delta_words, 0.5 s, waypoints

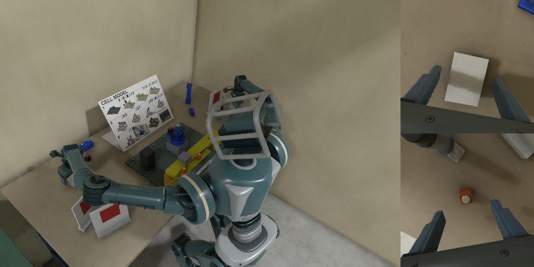R 317 954 1381, 1 100 0, -24 0 97, 68. L -524 991 768, -26 96 13, 45 0 89, 76. Base. Camera 1029, 6 65 75, 100 -9 0

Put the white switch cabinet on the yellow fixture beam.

R right 0 L down 18 B500500500
